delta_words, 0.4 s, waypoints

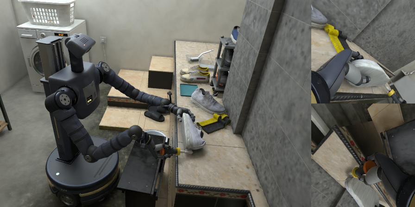R 128 847 900, 97 11 22, -7 98 -19, 17, tips 16 31 124, 24 64 125, 6 62 125, -10 43 56, -22 42 51. L 240 822 1153, 10 8 -99, -99 4 -10, 53, tips 15 -12 124, 21 -78 125, 4 -82 125, -12 -79 122, -27 -77 109. Base. Camera 1564, 3 53 85, 100 -6 0

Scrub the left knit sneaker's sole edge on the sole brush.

R right 11 up 7 away 1 tipnear 8 ccw 1 close 15t500509497i499491497m500496499r500500500l500500500 L down 1 near 1 tipaway 0 close 15t500464491i499522495m501510498r501506499l500500500 B500500500
